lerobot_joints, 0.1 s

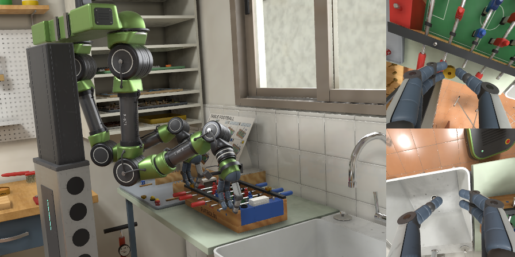R joints 58 -11 128 -27 -87 -141, 217 -536 157, 0 0 -100, 24 97 0, 31, tips 0 -24 145, 12 24 146, -12 24 146. L joints -49 7 106 22 -81 147, 355 -159 137, 0 2 -100, 8 -100 -2, 16, tips 0 17 145, 12 -15 146, -12 -18 147. Torso joints 749. Base. Camera -653 -1521 589, 60 79 -13, 79 -61 -7
{"right_j1.pos": 58.2, "right_j2.pos": -10.8, "right_j3.pos": 128.3, "right_j4.pos": -27.2, "right_j5.pos": -87.1, "right_j6.pos": -140.5, "right_grip.pos": 25, "right_thumb_x.pos": 0.0, "right_thumb_y.pos": -24.4, "right_thumb_z.pos": 145.1, "right_index_x.pos": 11.5, "right_index_y.pos": 23.9, "right_index_z.pos": 146.3, "right_middle_x.pos": -11.5, "right_middle_y.pos": 23.6, "right_middle_z.pos": 146.3, "left_j1.pos": -49.3, "left_j2.pos": 6.9, "left_j3.pos": 106.1, "left_j4.pos": 22.0, "left_j5.pos": -80.6, "left_j6.pos": 146.6, "left_grip.pos": 13, "left_thumb_x.pos": 0.0, "left_thumb_y.pos": 16.9, "left_thumb_z.pos": 144.9, "left_index_x.pos": 11.5, "left_index_y.pos": -14.6, "left_index_z.pos": 145.6, "left_middle_x.pos": -11.5, "left_middle_y.pos": -17.6, "left_middle_z.pos": 146.6, "t1.pos": 749.4, "forward.pos": 0.0, "left.pos": 0.0, "turn_left.pos": 0.0}

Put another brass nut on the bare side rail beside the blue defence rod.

{"right_j1.pos": 58.3, "right_j2.pos": -10.8, "right_j3.pos": 128.2, "right_j4.pos": -27.2, "right_j5.pos": -87.1, "right_j6.pos": -140.6, "right_grip.pos": 25, "right_thumb_x.pos": 0.0, "right_thumb_y.pos": -24.7, "right_thumb_z.pos": 145.2, "right_index_x.pos": 11.5, "right_index_y.pos": 24.2, "right_index_z.pos": 146.2, "right_middle_x.pos": -11.5, "right_middle_y.pos": 23.1, "right_middle_z.pos": 146.6, "left_j1.pos": -54.5, "left_j2.pos": 14.7, "left_j3.pos": 97.5, "left_j4.pos": 19.4, "left_j5.pos": -77.8, "left_j6.pos": 150.8, "left_grip.pos": 1, "left_thumb_x.pos": 0.0, "left_thumb_y.pos": 8.8, "left_thumb_z.pos": 142.0, "left_index_x.pos": 11.5, "left_index_y.pos": -9.5, "left_index_z.pos": 143.8, "left_middle_x.pos": -11.5, "left_middle_y.pos": -8.2, "left_middle_z.pos": 143.5, "t1.pos": 749.4, "forward.pos": -0.2, "left.pos": 0.0, "turn_left.pos": 0.0}
